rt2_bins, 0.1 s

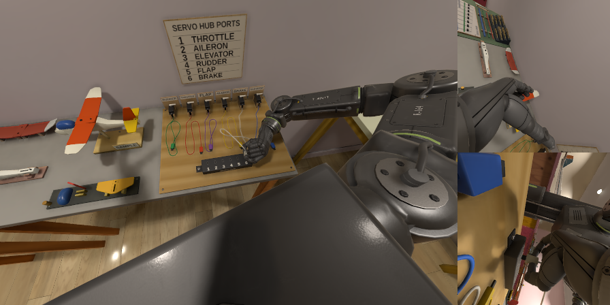R 311 -177 45, 20 88 -44, -95 28 13, 3, tips 14 27 90, 16 48 91, 5 38 52, -9 36 47, -18 35 43. L 460 211 361, 68 -69 -25, -56 -71 43, 81, tips 13 10 103, 18 -89 104, 3 -89 105, -11 -90 102, -24 -88 86. Base. Head -26 60. Camera 112 -29 491, 44 -21 -87, -43 -90 0

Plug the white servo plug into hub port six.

0 128 128 127 128 128 128 254 128 128 128 128 128 128 128 128 128 128 128 128 128 128 128 128 128 128 128 128 128 0 128 128 128 128 128 128 128 128 128 128 128 128 128 128 128 128 128 128 128 128
